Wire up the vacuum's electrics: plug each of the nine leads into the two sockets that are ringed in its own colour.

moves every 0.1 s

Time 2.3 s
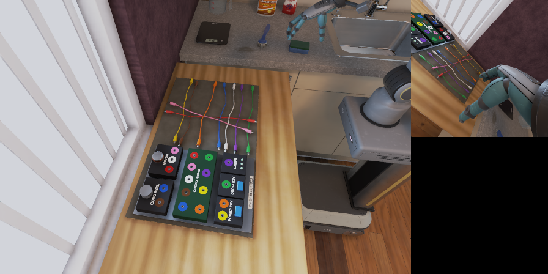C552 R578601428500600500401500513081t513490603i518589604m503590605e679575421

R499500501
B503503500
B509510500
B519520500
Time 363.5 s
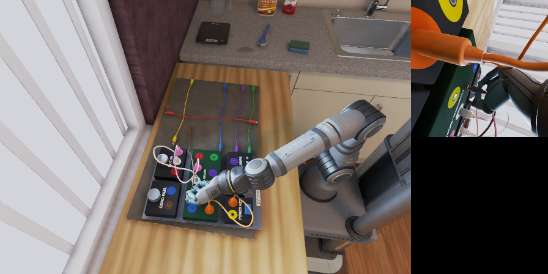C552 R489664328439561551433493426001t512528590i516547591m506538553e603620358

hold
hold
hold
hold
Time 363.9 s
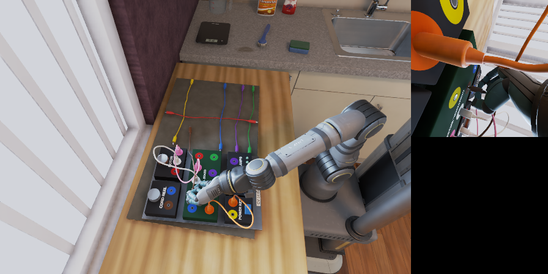C552 R489664328439561551433493426001t512528590i516547591m506538553e604620358

R500500501
R500499501
R500497501
R500495501
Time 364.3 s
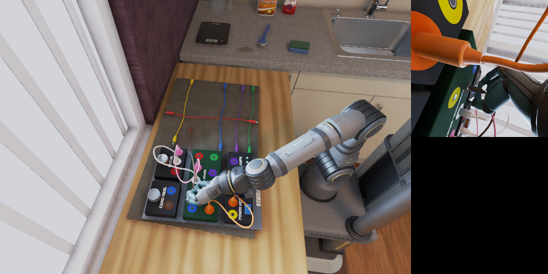C552 R489664328439561551433494426001t512528590i516547591m506538553e603620358

R500494501t501511495i503488491
R500494501
hold
R500498501
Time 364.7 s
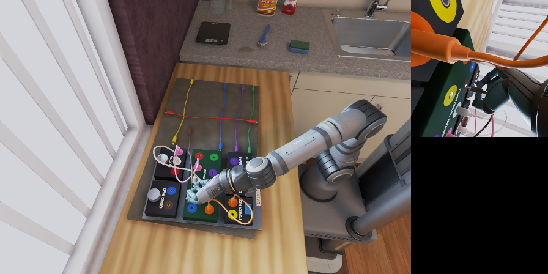C552 R489662328439561551433494426001t511528590i516546590m506538553e604620359

Rt501507497i502491494
Rt502504498i501495497
hold
hold
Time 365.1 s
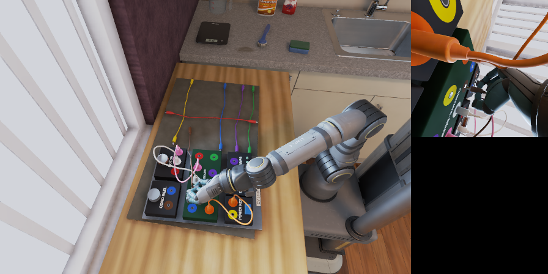C552 R489662328439561551433494426002t511527590i516546590m506538553e604620359

hold
R498501500497500500500
R497502500494500501500
R498503500494500501500
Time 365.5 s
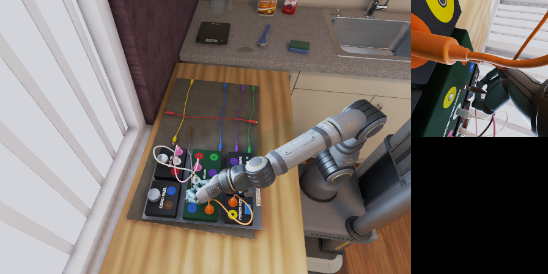C552 R489663328439562549433491427002t511527590i516546590m506538553e604620359

R499503501
R501503501
R501503502
R501503502
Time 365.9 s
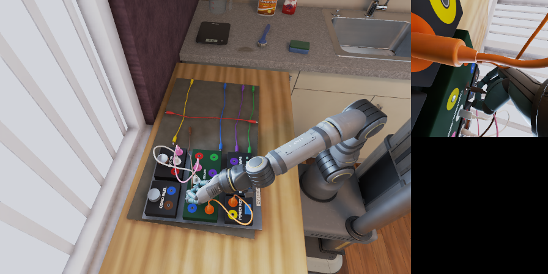C552 R489663328438563547433489427002t511527590i516546590m506538553e604620359

R501503502t502506498
Rt502507497i501493496
Rt503509497i502492496
Rt503510496i502491495
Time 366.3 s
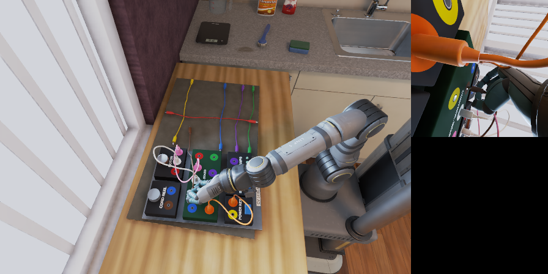C552 R489664328438563547433489427001t511528590i517547590m506538553e604620359

Rt503511495i502490494
Rt503511495i500489494
Ri500489493
hold
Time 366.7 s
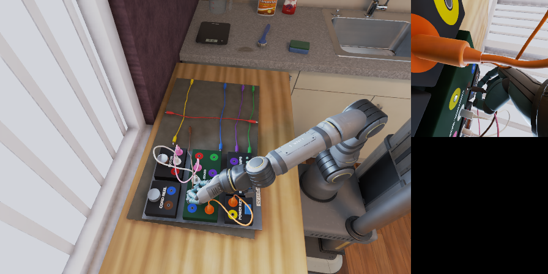C552 R489664328438563547433489427000t510529589i516547591m506538553e604620359

Ri502488493
Rt505516491i503484488
R500502502t506519489i504482486
R501502502t506520489i504480485
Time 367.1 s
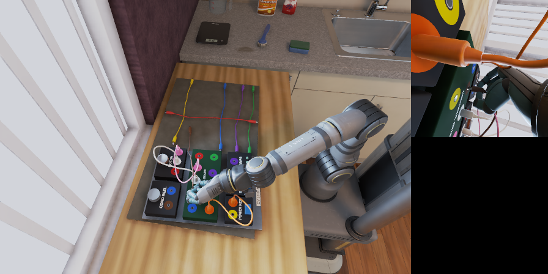C552 R489664328438563547433489427000t510529589i516547590m506538553e604620359

R501503503
R500505503
R500506503
R500508503
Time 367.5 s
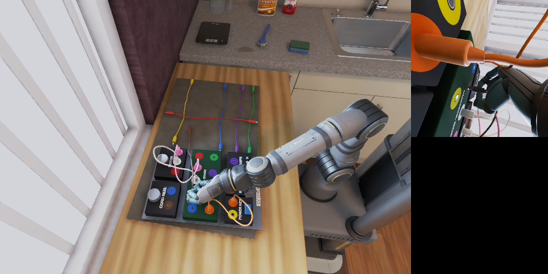C552 R489664328438563547433488427000t509531589i516547591m506538553e605620359

R500509503
R500510503
R500511503
R500511503t509519488i504480486
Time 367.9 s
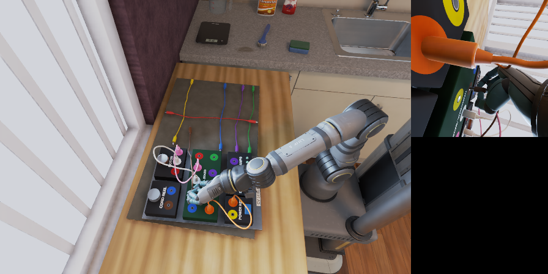C552 R489665328438563546433488427000t507532588i516547591m506538553e604620359

R500511503
R500512504
R500514504
hold
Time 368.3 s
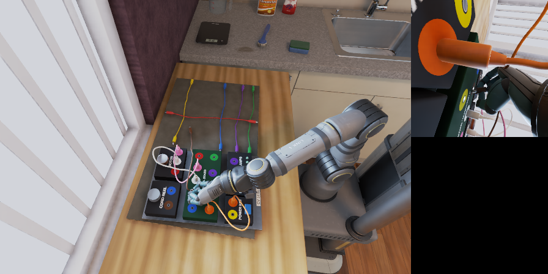C552 R490667328438563547433488427000t506533587i516544590m506538552e604620359

hold
Rt509517491i503485490
Rt509518491i503487491
R499502501
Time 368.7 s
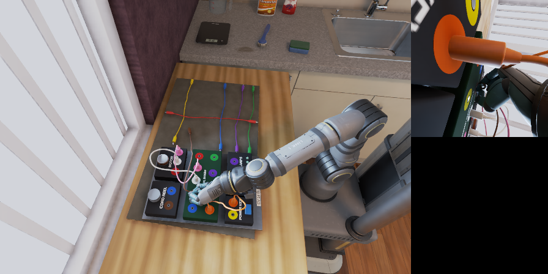C552 R490668329438563547433488427000t510537587i517536587m506538552e604620359

Rt508518489i503487489
Rt508518489
Ri503486488
Rt509518488
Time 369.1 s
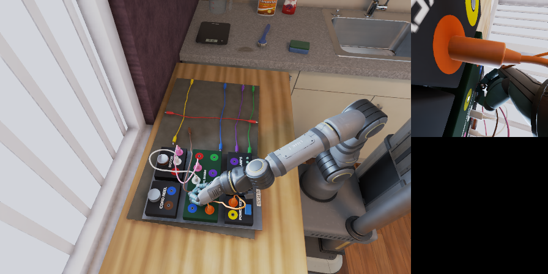C552 R490668328438563547433488427000t509538588i517536587m506538552e604620359

hold
hold
hold
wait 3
R499499502
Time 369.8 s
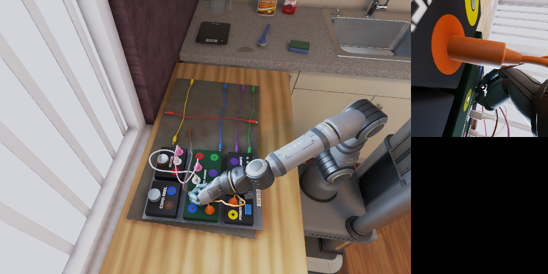C552 R490668328438563547433488427000t509538588i517535587m506538552e604620359

R500497502
R500496502
R500497501
Rt509518487
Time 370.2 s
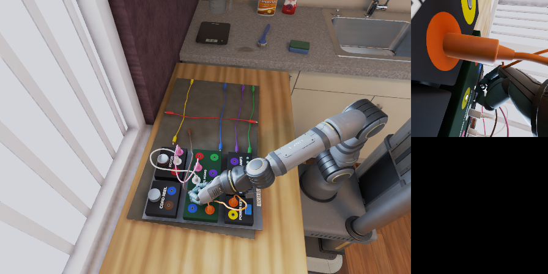C552 R490667329438563547433489427000t509538588i517535588m506538552e605620359

hold
hold
hold
hold
Rt508516489i502490490m500500502
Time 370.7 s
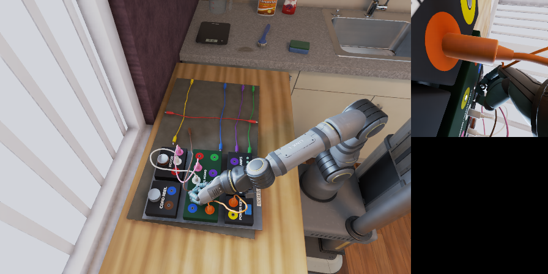C552 R490667329438563547433489427000t510538588i517535588m506538552e605620359

R500500502t506504497i500501498m500499505
Rt503491501i498515503m500497507
Rt503485503i497519503m500498509
R499500501i496520503m499499509
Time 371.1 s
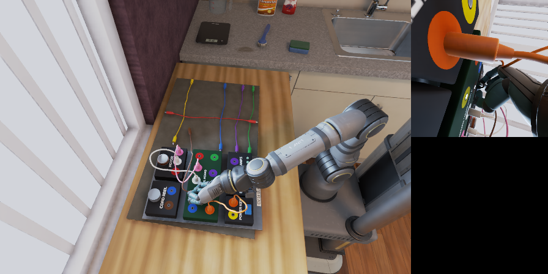C552 R490667329438563547433489427001t512529590i516550592m506536558e605620359

Rt503490502i496516500m499500507
Rt502496500i497509498m499500506
hold
R500499502498500497500i500499498m500501502
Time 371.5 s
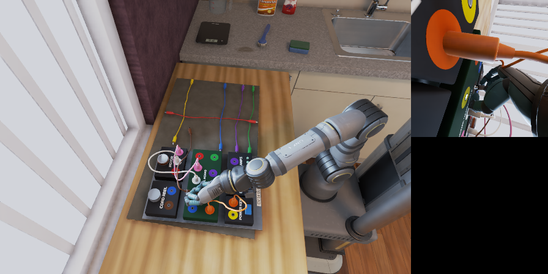C552 R490667329438563547433489427014t514523590i514562591m505536565e605620359

R500497502496499494500i500495500m500500499
R499494502494498490500i500494500m500500498
R499492501492497487500i500495500
R499492501491496485500i500497500
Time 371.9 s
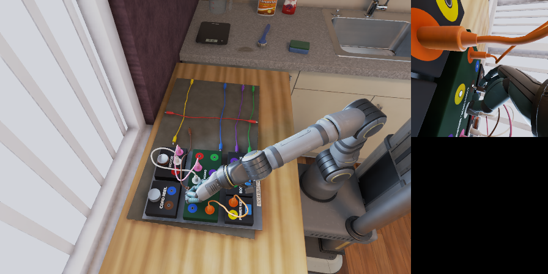C552 R490666329445573542433492426011t514523590i514557591m505536563e604620359

R499492500490495484500
R499492499490494484500
R499493499489495484500
R500494499489495484500
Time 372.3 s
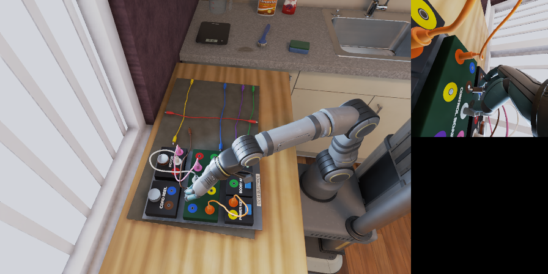C552 R490664329458585530436495424011t514523590i514556591m505536563e600621360

R500495500490495484500
R500495500490495484500
R499496500490495484500
R499497500490495483500
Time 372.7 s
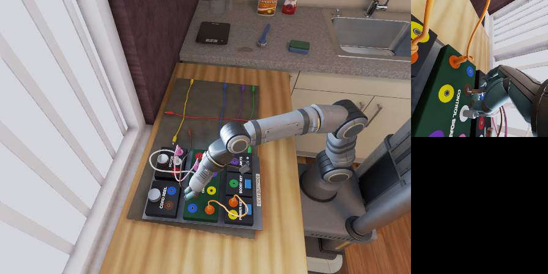C552 R490663328471594519439497421011t514523590i514556591m505536563e594622361

R499497501490496483500
R499497501490496483500
R500497501490496484500
R499497501490496484500
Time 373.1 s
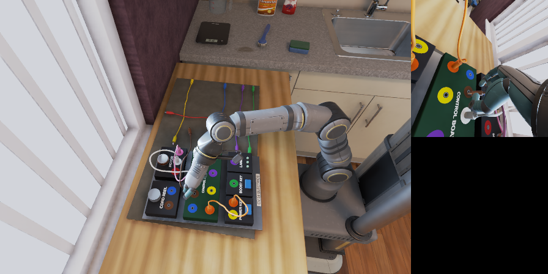C552 R491662328491599506443499418011t514523590i514556591m505536563e585626362

R500498501490496484500
R499498501491496485500
R499498501492496487500
R499499501494497490500
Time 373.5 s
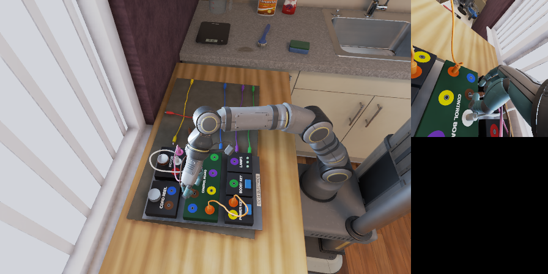C552 R491661327507600496447500415011t514523590i514556591m505536563e576631364

R500499501496498493500
hold
R500499500499500498500
R500500500499500499500
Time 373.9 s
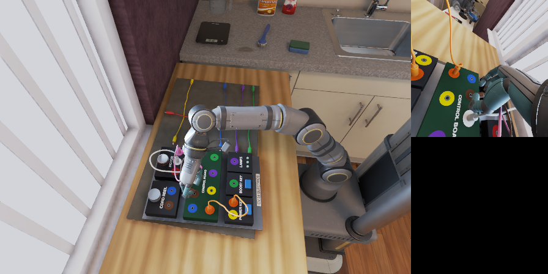C552 R491661327512599493448500415011t514523590i514556591m505536563e572634364

hold
hold
hold
hold
hold
R500499500
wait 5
R501500500e502494502
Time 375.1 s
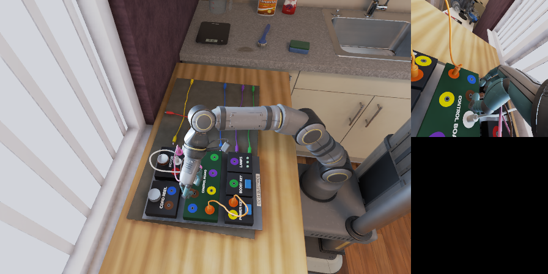C552 R491661327512599493448500415011t514523590i514556591m505536563e572634364

Re503489503
Re504483503
R500501501e504479502
Re504476502
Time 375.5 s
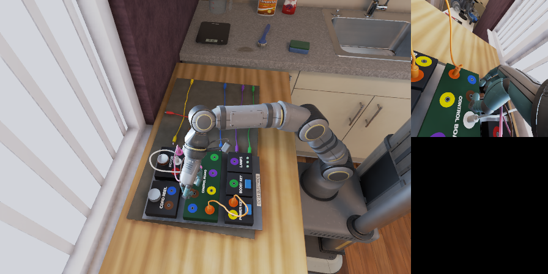C552 R492661327512599493448500415011t514523590i514556591m505536563e573630365

Re503474502
Re503473502
Re502473502
Re501473502
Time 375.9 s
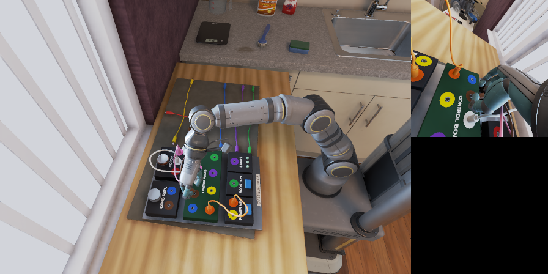C552 R492661327512599493448500415011t514523590i514556591m505536563e574621366

Re500473502
R500499501e500473502
Re499474502
Re499476502
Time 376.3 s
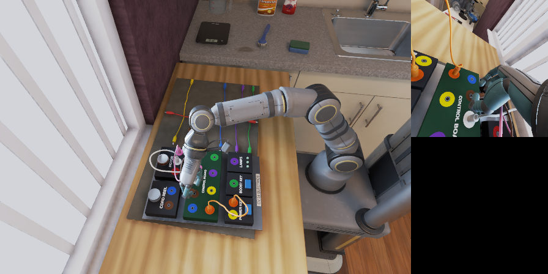C552 R492661327512599493448500415011t514523590i514556591m505536563e574612366

Re498480501
Re498484501
R500499501
Re499493500
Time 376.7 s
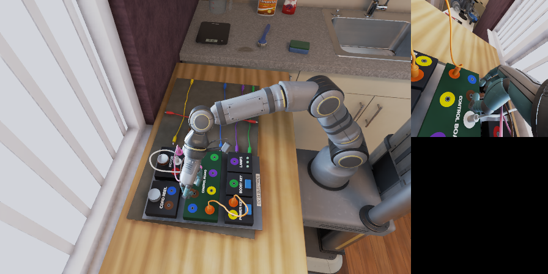C552 R491661327512599493448500415011t514523590i514556591m505536563e574607367

hold
hold
hold
hold
R499499501500496501500
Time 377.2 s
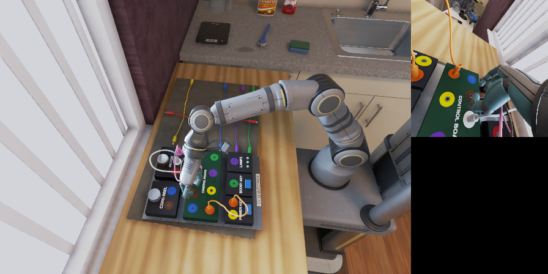C552 R491661327512599493448500415011t514523590i514556591m505536563e574606367

R498499501500492501500
R496500501500486502500
R495500501501482502500
R494500502501480503500
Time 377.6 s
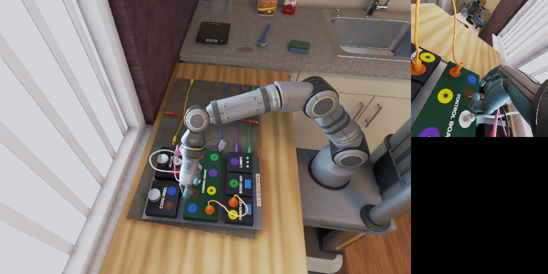C552 R490661327511599495459500409011t514523590i514556591m505536563e570609367

R494501502501479503500
R494501502501478503500
R494500501500478503500
R494500501500478503500
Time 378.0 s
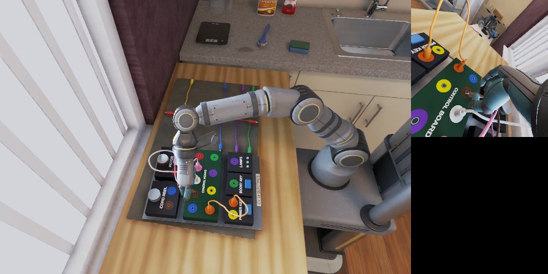C552 R488662328509600498483500402011t514523590i514556591m505536563e563616367

R495500502500479503500
R496501501501482503500
R497501501501486502500
R498500501
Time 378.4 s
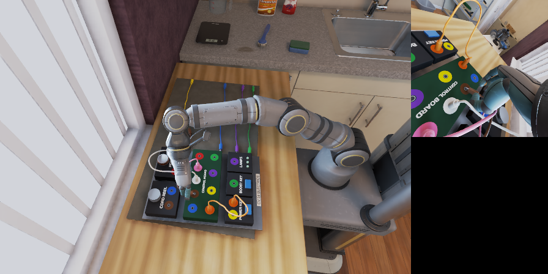C552 R487662328505600500504500400011t514523590i514556591m505536563e557625364

R499500501500496500500
hold
hold
hold
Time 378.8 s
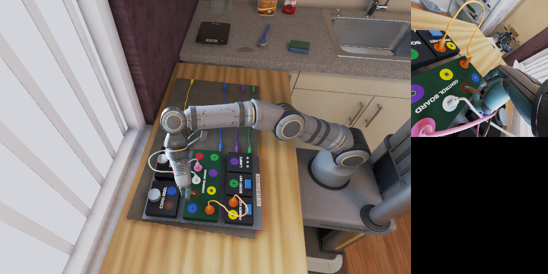C552 R486662328505600501508500400011t514523590i514556591m505536563e555627363

hold
hold
hold
hold
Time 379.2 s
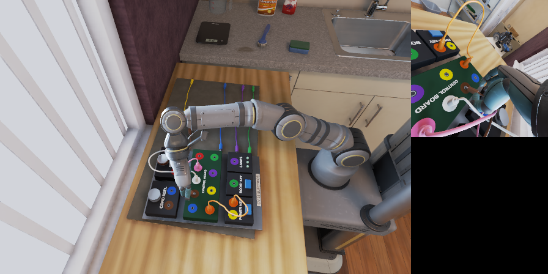C552 R486662328505600501508500400011t514523590i514556591m505536563e555627363

hold
hold
hold
R499501500500502499500
R499503499500504497500
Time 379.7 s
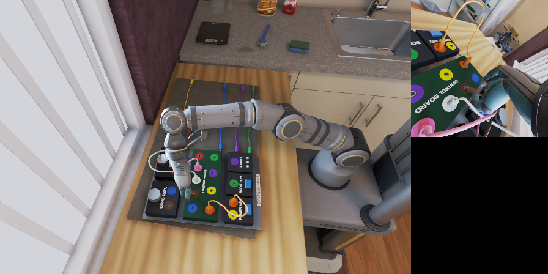C552 R486662328506600501507500400011t514523590i514556591m505536563e555627363

R498507498500507495500
R498509498500508494500
R498509499500507495500
R499508500
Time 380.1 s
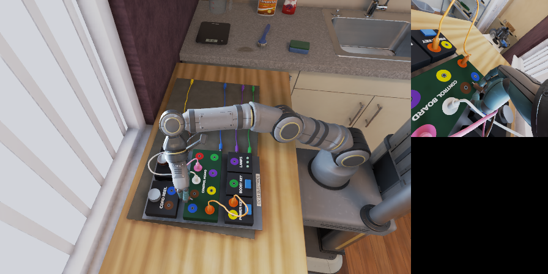C552 R486665327511599500499500400011t514523590i514556591m505536563e554629363

R500506500
R500504501
R500502501
hold
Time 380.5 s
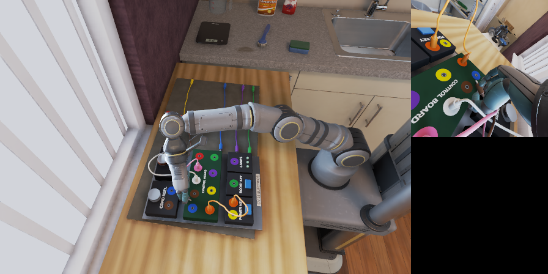C552 R486666327512599500498500400010t514523590i514556591m505536563e555629363

hold
Ri500500501
hold
hold
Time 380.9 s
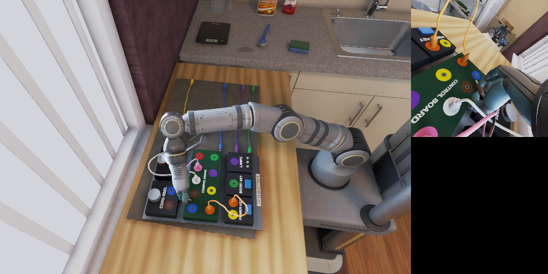C552 R486666327512599500498500400010t514523590i515556591m505536563e555629363

R500500501
R500498501
R499496500500503500500
R499495500500506499500
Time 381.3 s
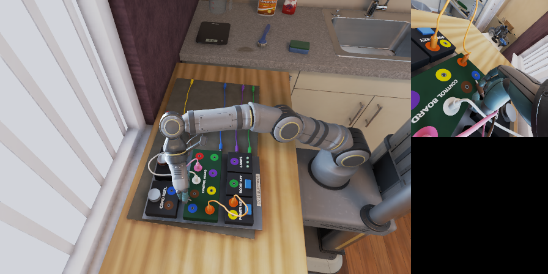C552 R486666327512599500497500400011t514523590i514556592m505536563e555629363

R499495500499512498500
R499497500499516497500
R498498500499519496500
R498498500499521496500
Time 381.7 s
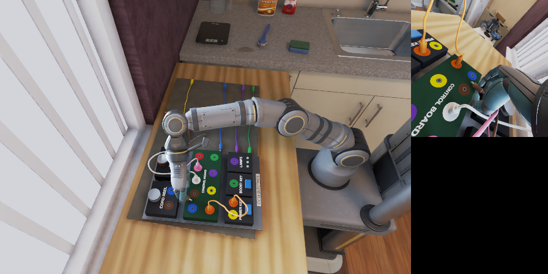C552 R485665327515599497482500402011t514523590i514556592m505536563e557624365

R498499500498521496500
R498499500498521497500
R498499500498521497500
R498499500499521497500
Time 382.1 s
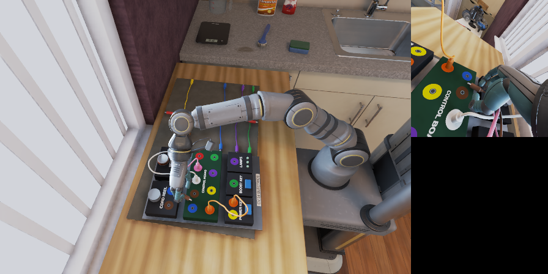C552 R485665326517598492461499408011t514523590i514556592m505536563e562618367

R498498500499519497500
R498499500499517497500
R499499500499513498500
R499499500499509498500
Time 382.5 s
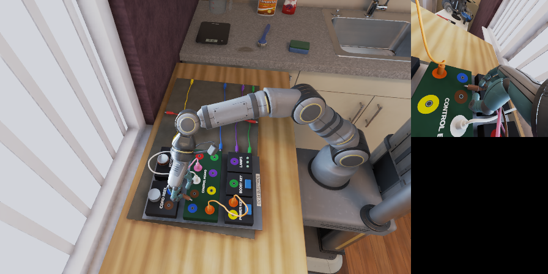C552 R484664326519597486441500419011t514523590i514556592m505536563e566613367

hold
hold
R500499500500501500500
hold
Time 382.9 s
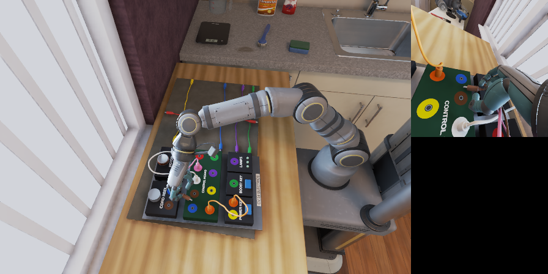C552 R484664326519597485438500422011t514523590i514556592m505536563e566613367

hold
hold
R500501500500496500500
R500502499500492501500
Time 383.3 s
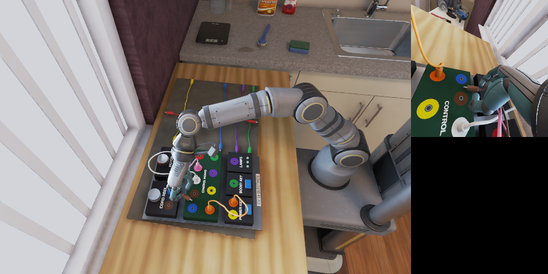C552 R484664325519597485439500421011t514523590i514556592m505536563e566613367

R500504497501487501500
R500504496501485501500
R500505496501487501500
R500505497
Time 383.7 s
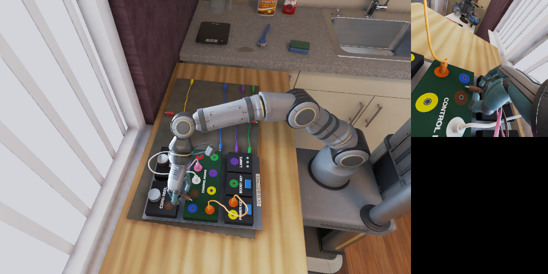C552 R484666324520597490452500413011t514523590i514556592m505536563e562617366

R500504498500496500500
R500503499
hold
R500501500
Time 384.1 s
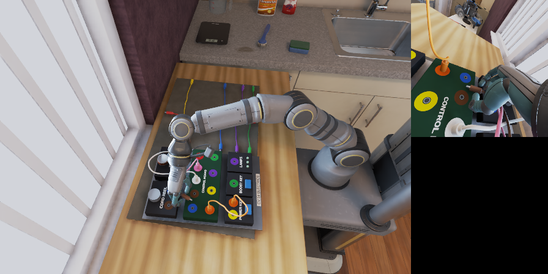C552 R484667324520597490453500411011t514523590i514556592m505536563e561618366

hold
hold
R501500500500496500500
R501500500500493500500
R501500500500493500500
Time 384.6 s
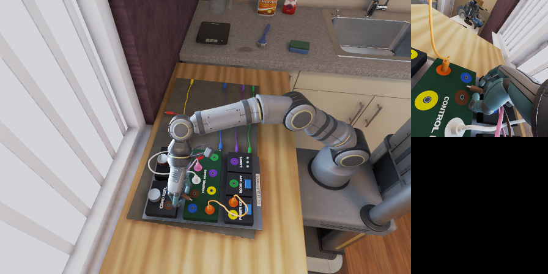C552 R484667323520597491456500410011t514523590i514556592m505536563e560620365

hold
hold
hold
hold
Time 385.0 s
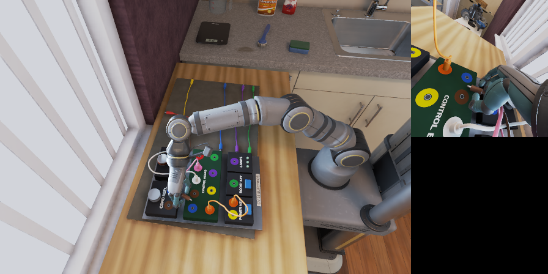C552 R484667323521597491460501408011t514523590i514556592m505536563e559621365

hold
Rt501505500i501494500
hold
Rt500504500
